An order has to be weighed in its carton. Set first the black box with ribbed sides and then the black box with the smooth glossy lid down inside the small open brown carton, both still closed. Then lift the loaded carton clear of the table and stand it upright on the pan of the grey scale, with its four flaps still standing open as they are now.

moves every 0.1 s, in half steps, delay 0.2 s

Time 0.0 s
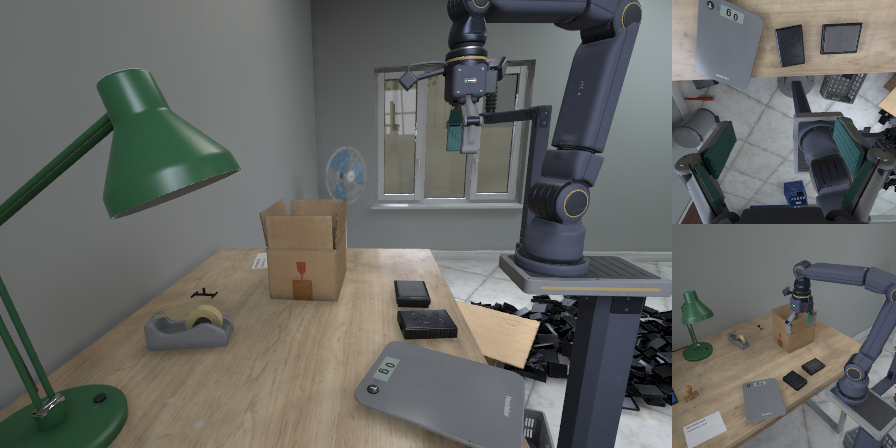C512 R555505402500600500511500599096e626451423

hold
R499514501
R494536503
R489566505500498500500
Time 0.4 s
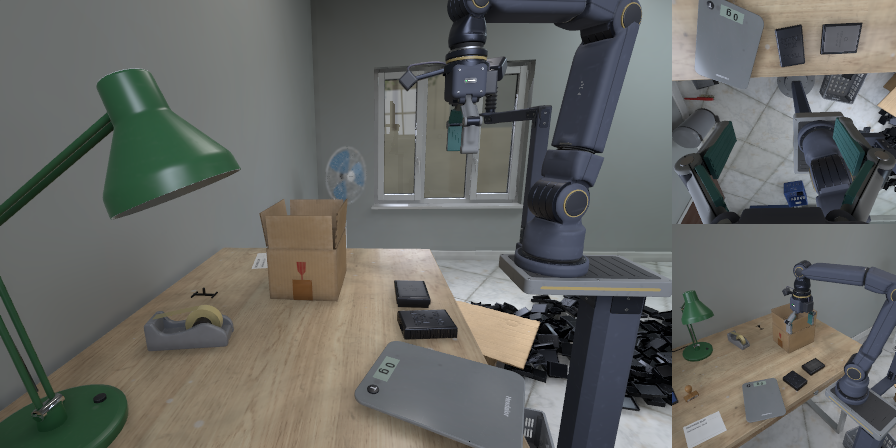C512 R554507402500600500511500599096e626451423

R484596509500496500500
R481612512500494500500
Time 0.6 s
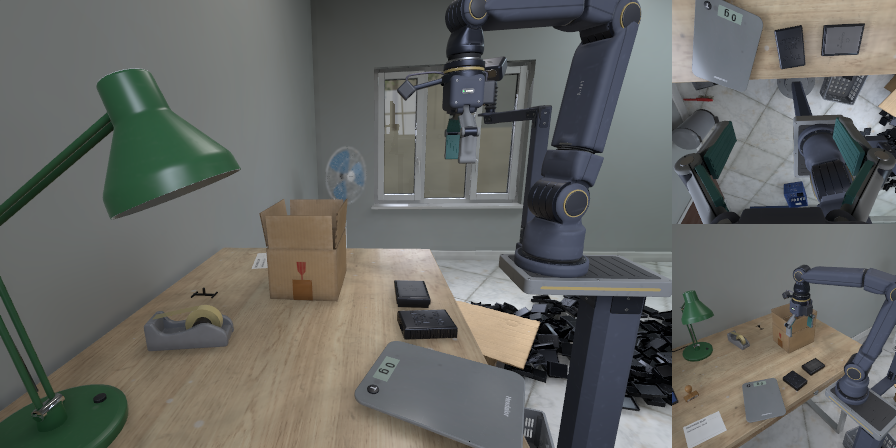C512 R553514403500600500511500599096e625451423

R481616512500492500500
R481616512500492500500
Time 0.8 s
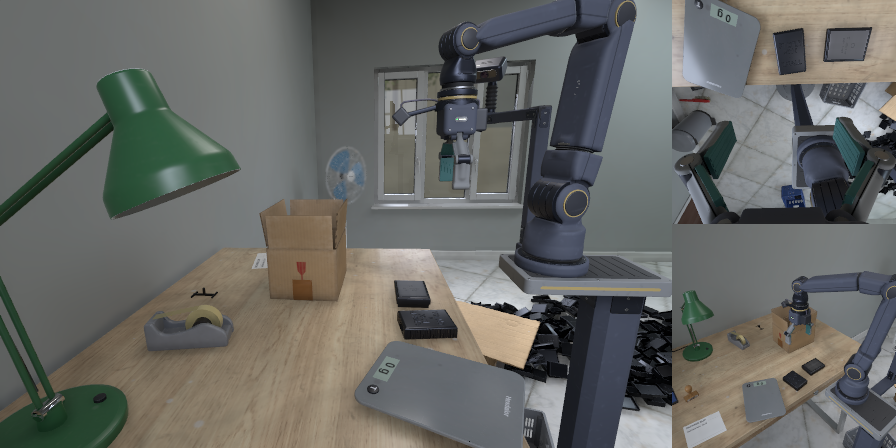C512 R551526404501600500509500600096e621451422

R481618512500492503500
R481618509500492503500
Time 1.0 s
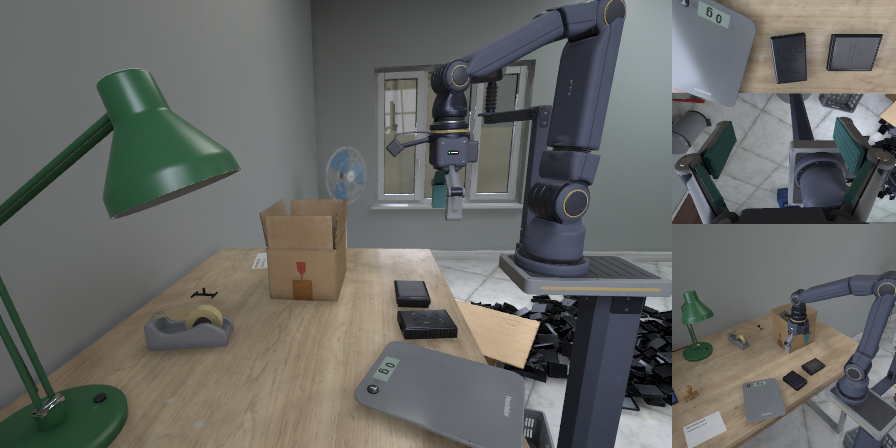C512 R549539406501600500506500600096e614450421

R483616508500492503500
R486616508500494500500
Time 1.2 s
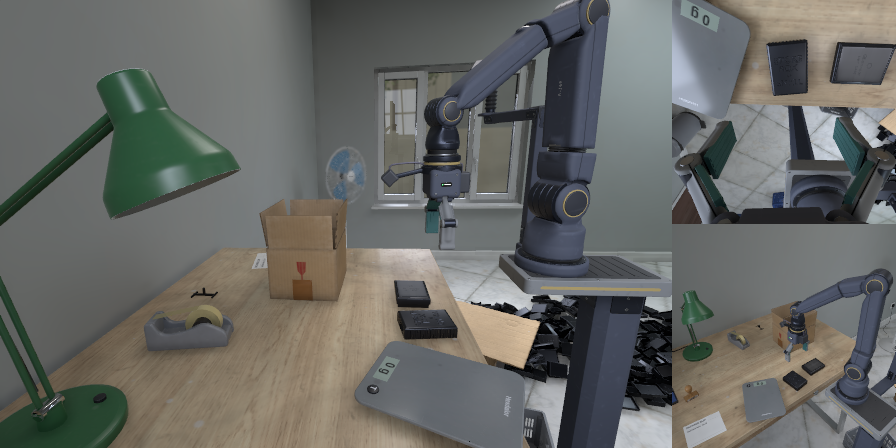C512 R547552407501600500503500600096e605450420

R486616508500496500500
R490598507
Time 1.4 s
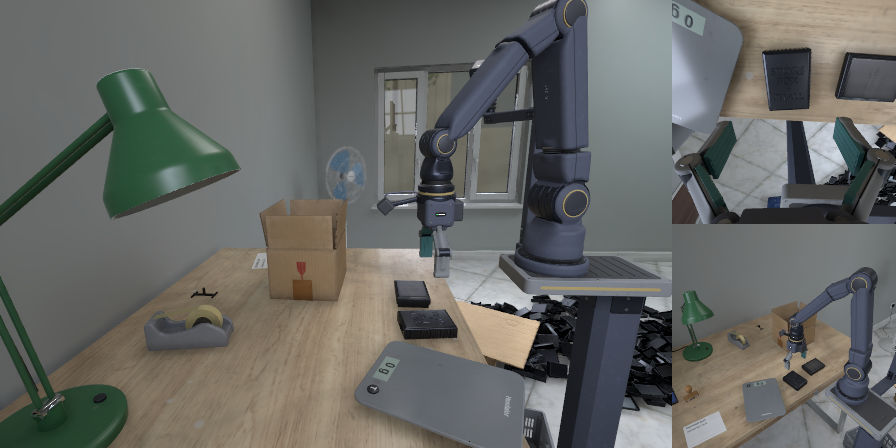C512 R545565408501600500500500600096e593452418

R496572504
R499542501
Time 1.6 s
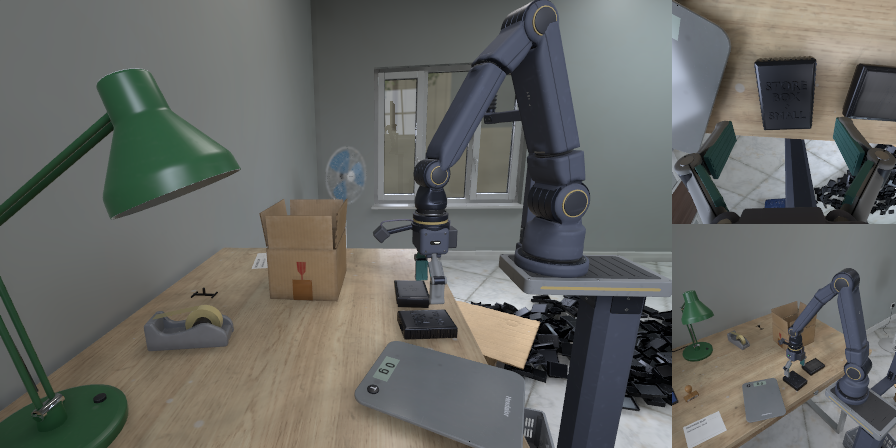C512 R544577408501600500499500600096e582456416

R500516500
hold
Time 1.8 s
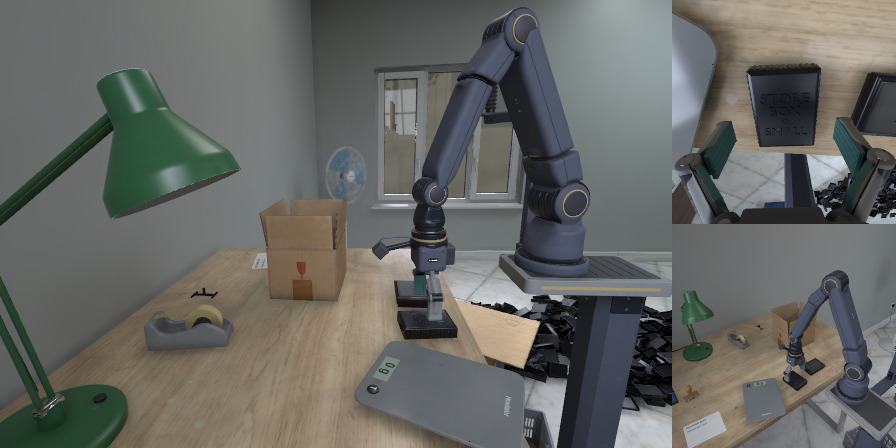C512 R544582409501600500499500600096e576458416

hold
R499502499
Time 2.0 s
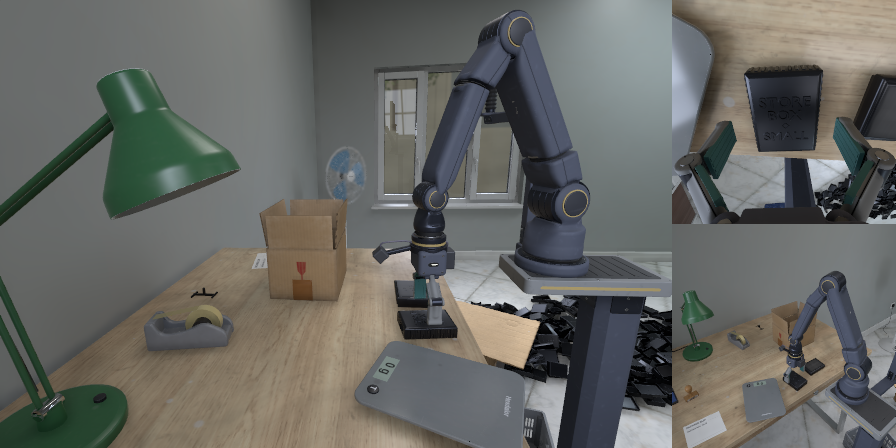C512 R544582409500600500499500600096e576458416

R500514500
R500526500
R500530500
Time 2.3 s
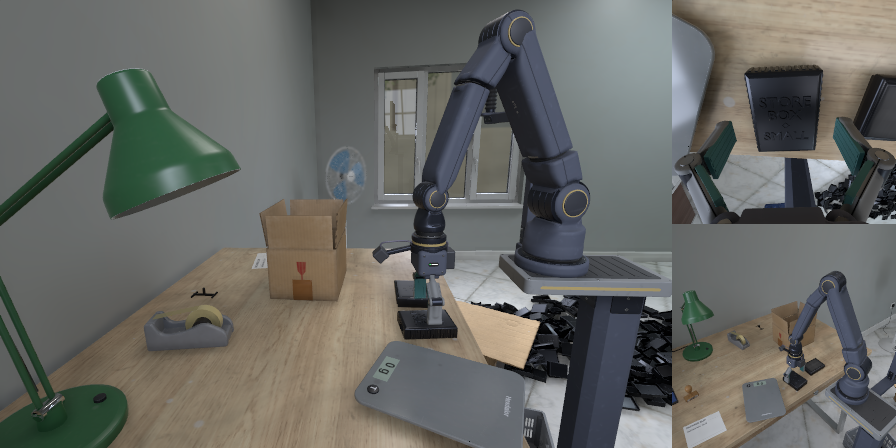C512 R544583408500600500499500600096e575459415

R500528500500500500473
R501524501
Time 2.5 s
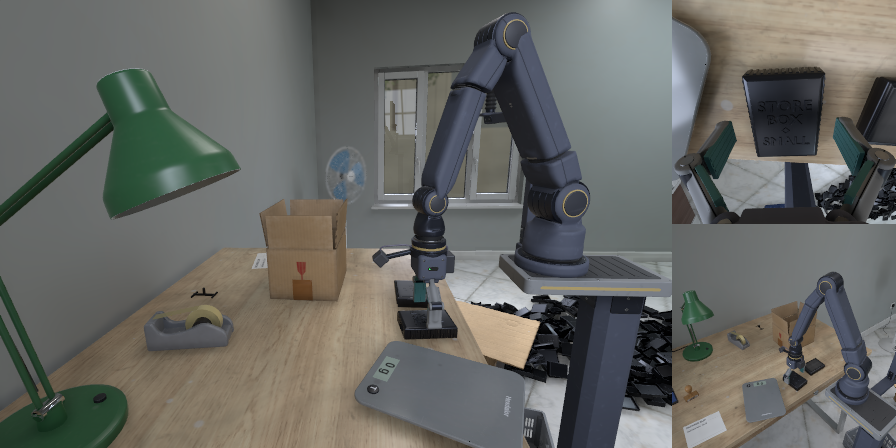C512 R544586408500600500499500600096e571461415

R500518500
R500508500
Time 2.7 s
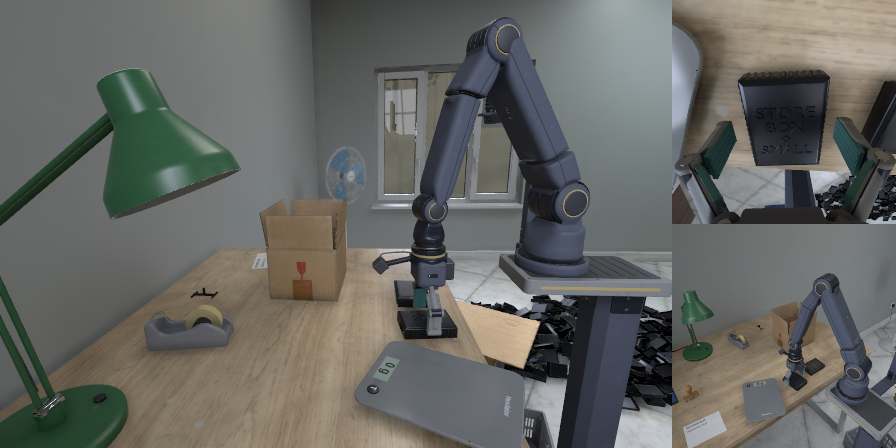C512 R544589409501600500499500600096e569463414

R500502500
hold
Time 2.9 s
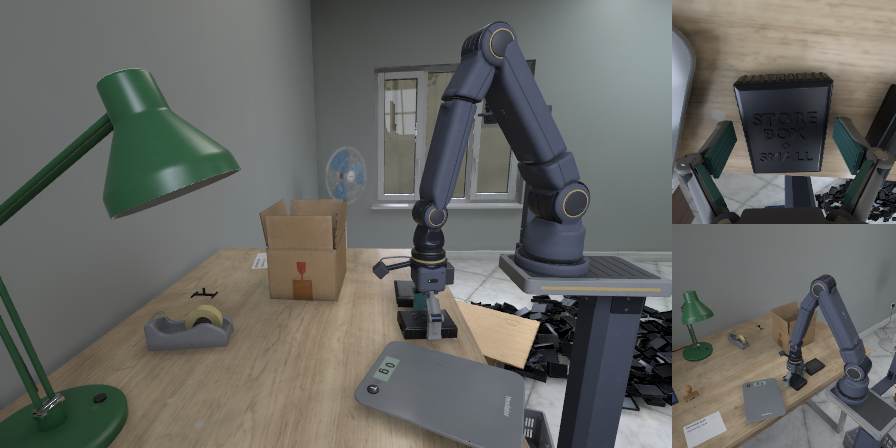C512 R544591408501600500499500600091e568463414

hold
hold
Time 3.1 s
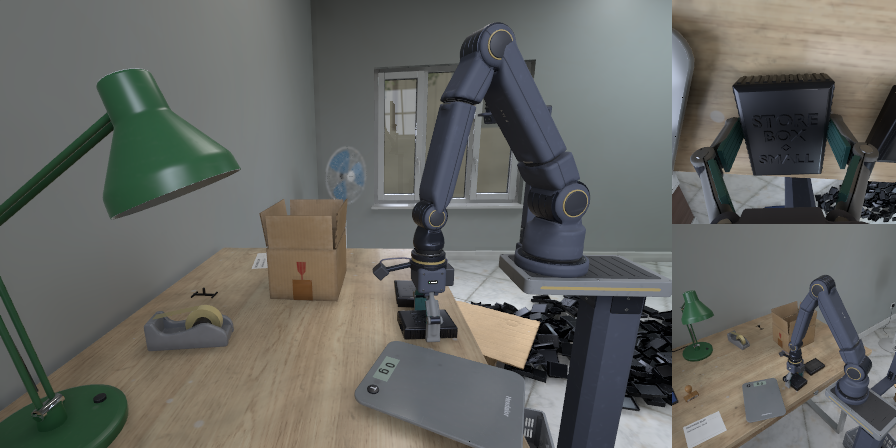C512 R544591409500600500499500600076e568463414

hold
R499486501
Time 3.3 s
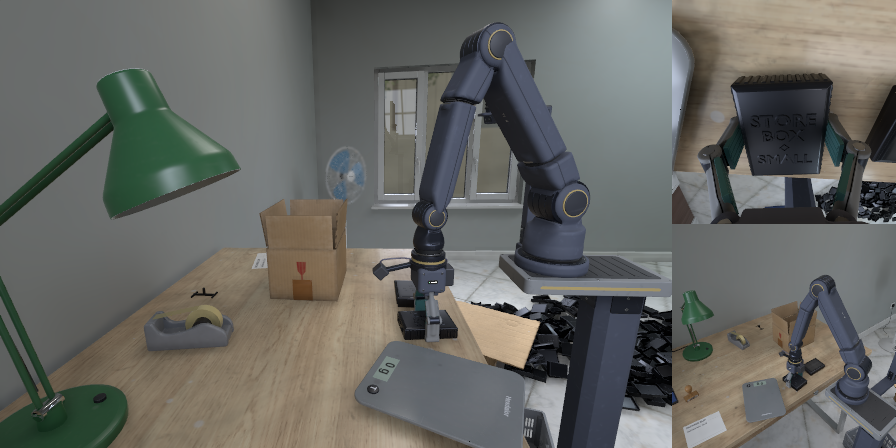C512 R544591409500600500499500600076e568463414

R496466504500498500490
R488440511
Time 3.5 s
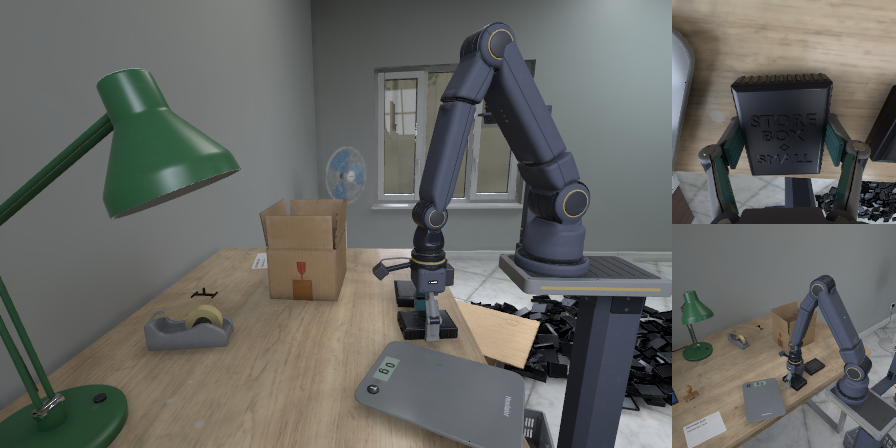C512 R544591409501600500499500600075e569463414

R478420518500494500500
R468402527500482500500
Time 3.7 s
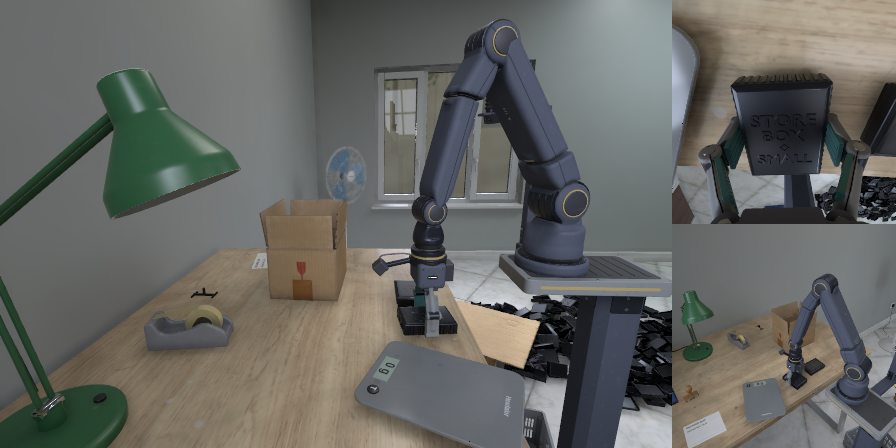C512 R544586409500600500498500600075e574459416

R459394536500468500500
R455390540500454500500
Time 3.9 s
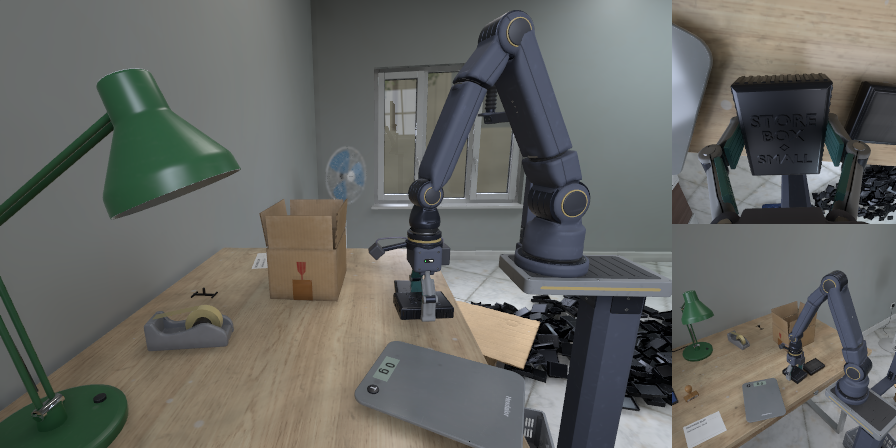C512 R541576412500600500495500600075e583455419

R454390541500446500500
R449394542500442500500
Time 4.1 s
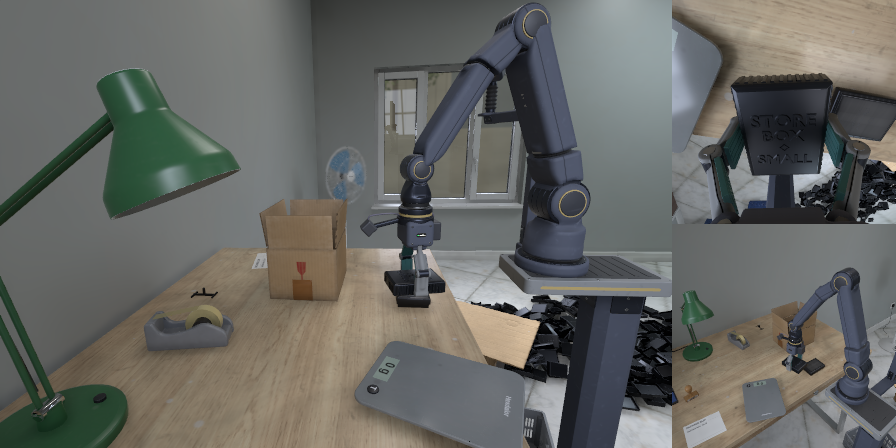C512 R536564416500600500481500598075e590453421

R445400547501442499500
R435412556501442499500
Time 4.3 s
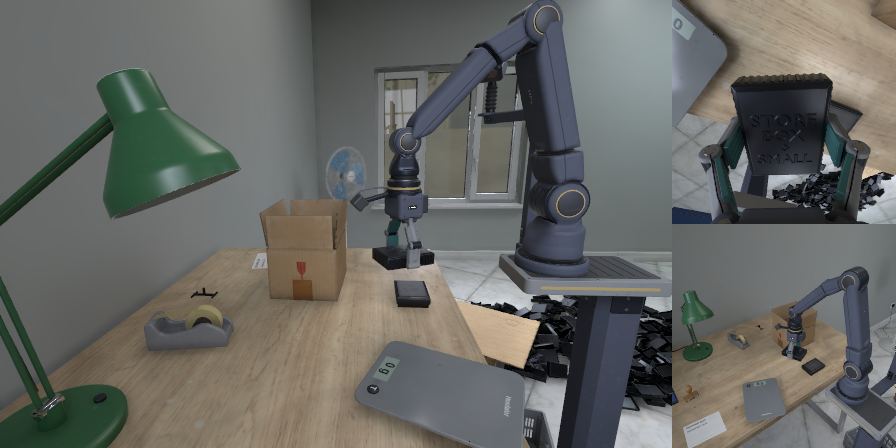C512 R531552420500600499461500592075e593452422

R425428566500442500500
R416452574500440500500
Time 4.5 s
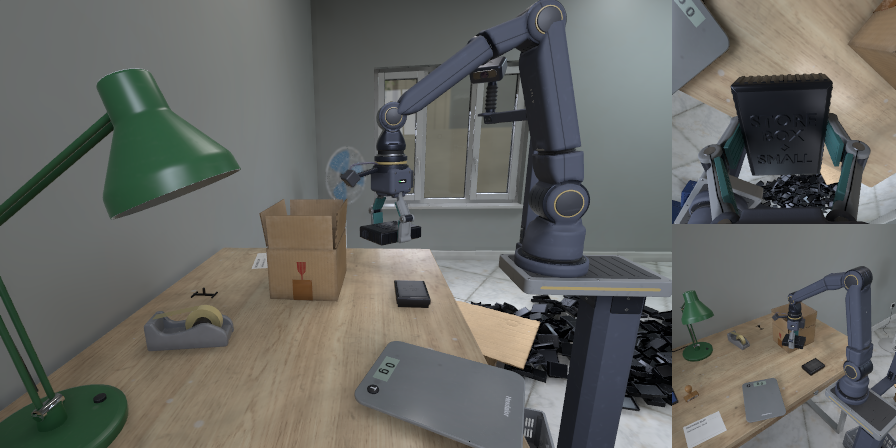C512 R525541425500600500442500581075e591453424

R410474579501440501500
R404490582501442501500
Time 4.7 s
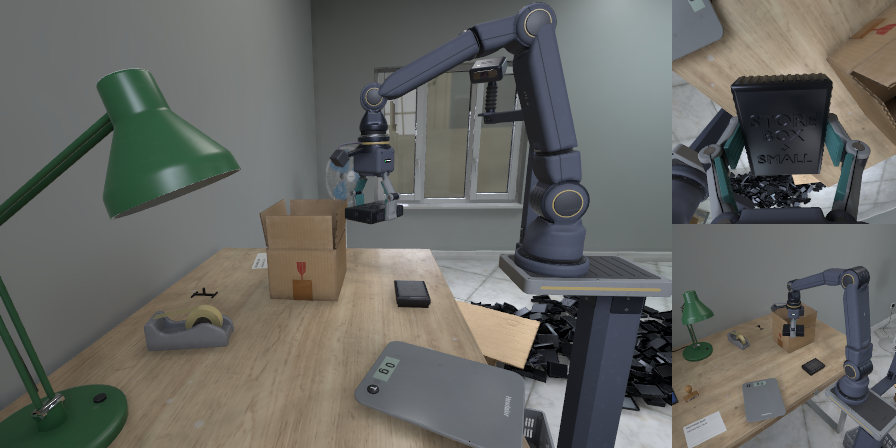C512 R519535431501600499429501571075e589453425

R403498584501444501500
R403502584501452501500
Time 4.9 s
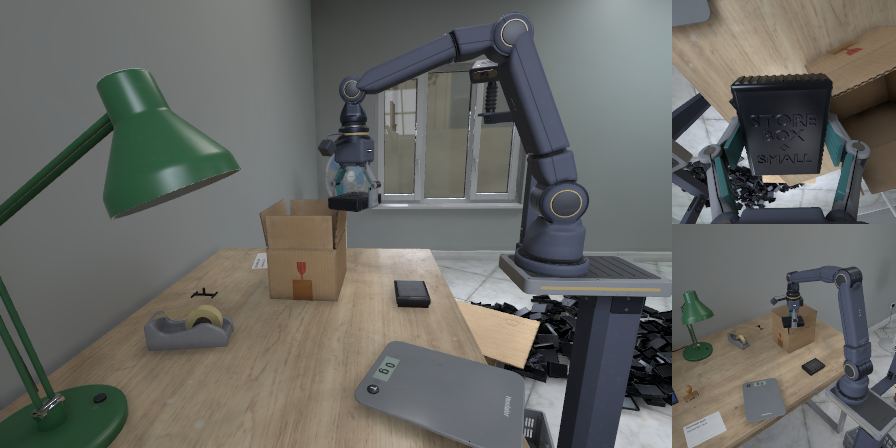C512 R506531442501600500412501548075e575459431

R407504579500462503500
R426508564500476503500
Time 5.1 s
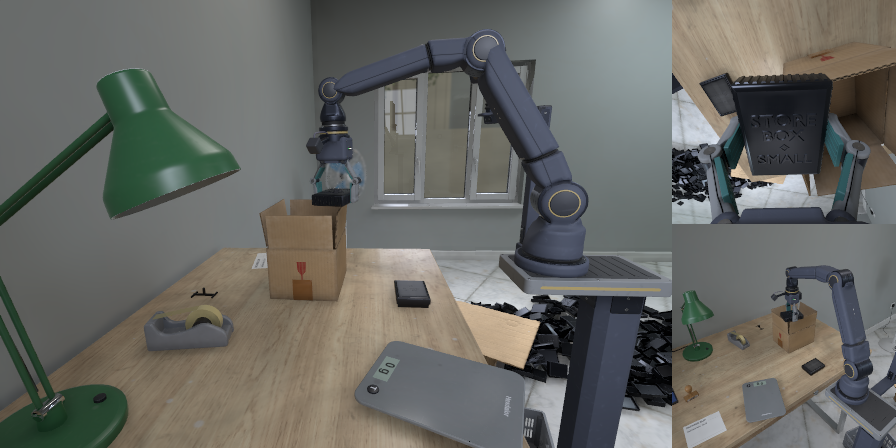C512 R496531451501600500405501530075e566466437

R449510545501490501500
R472506523
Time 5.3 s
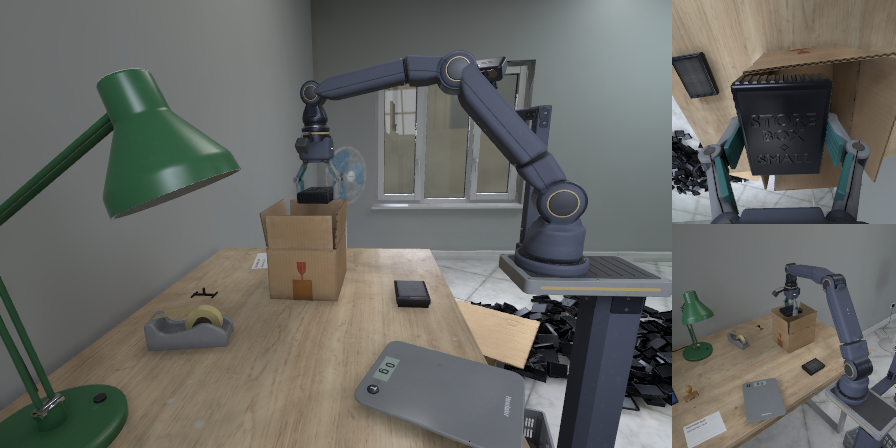C512 R487531459500600500402500518075e557474441

hold
hold
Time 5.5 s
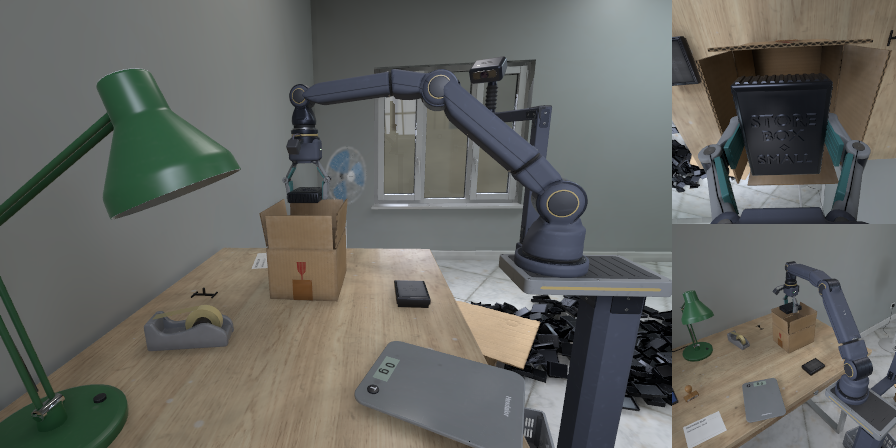C512 R482532463500600500401500515075e554479443

hold
R500522500
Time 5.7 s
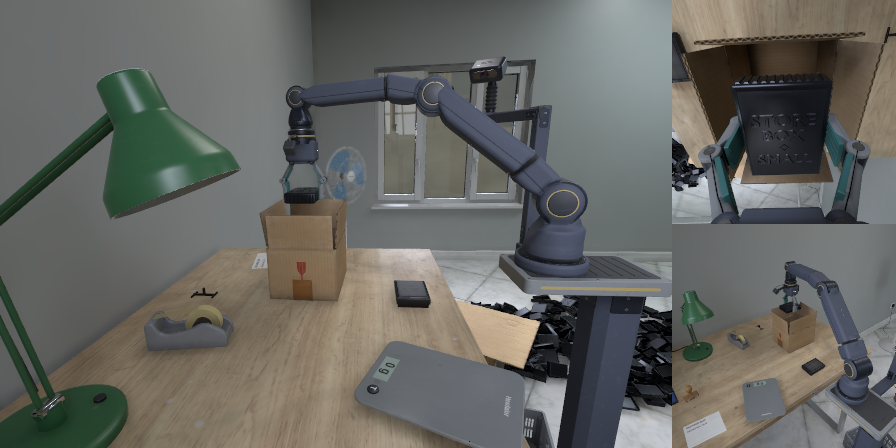C512 R482532463500600500401500515075e554479443

R500548500
R500576500
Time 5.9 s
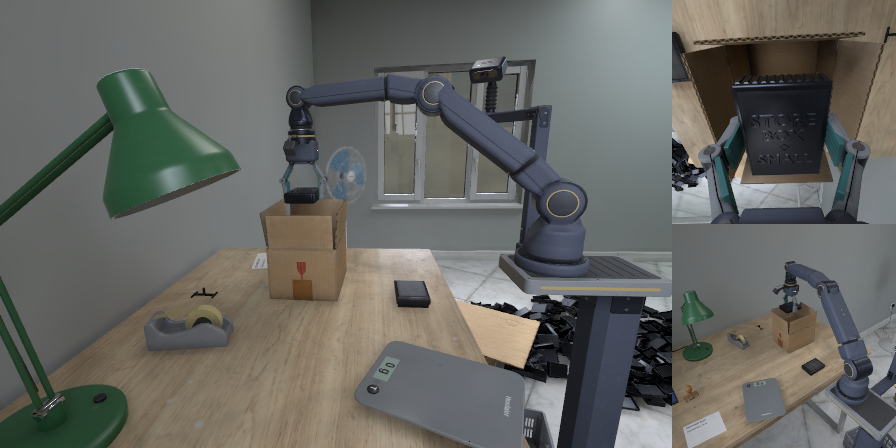C512 R482533463500600500401500515075e554478443

R500598500
R501610501
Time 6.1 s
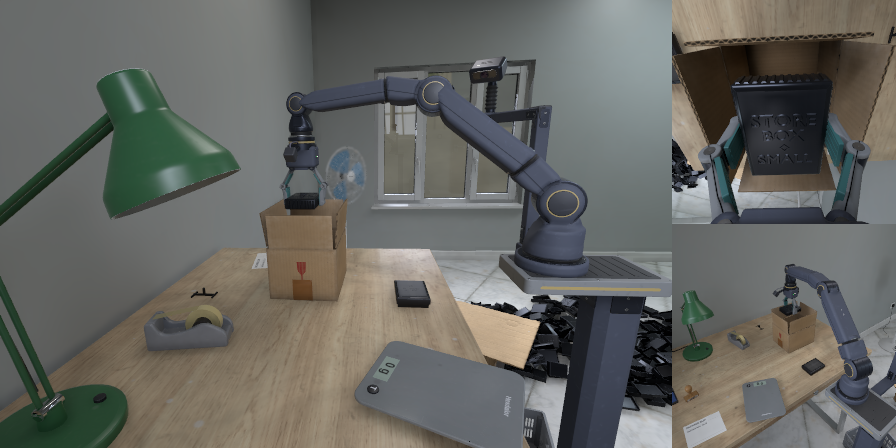C512 R482539463500600500401500515075e553479443

R501614501
R500612500
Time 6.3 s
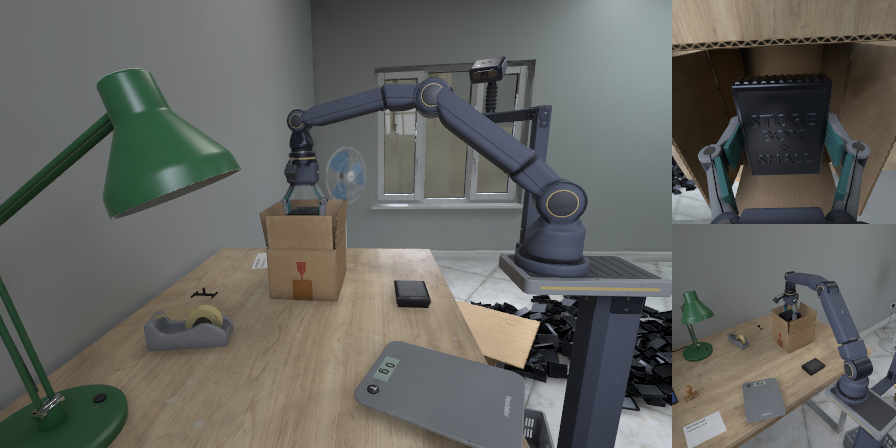C512 R482548463500600500401500515075e553480444

R501608499
R501592499
